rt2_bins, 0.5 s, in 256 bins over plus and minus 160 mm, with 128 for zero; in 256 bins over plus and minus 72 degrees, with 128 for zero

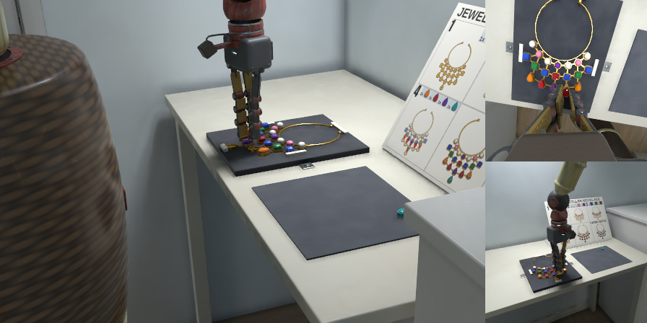R 544 327 839, 0 0 -100, 7 -100 0, 12. Camera 57 -674 1246, 39 83 -39, 89 -44 -6

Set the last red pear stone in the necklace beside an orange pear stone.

0 128 128 113 128 128 128 255
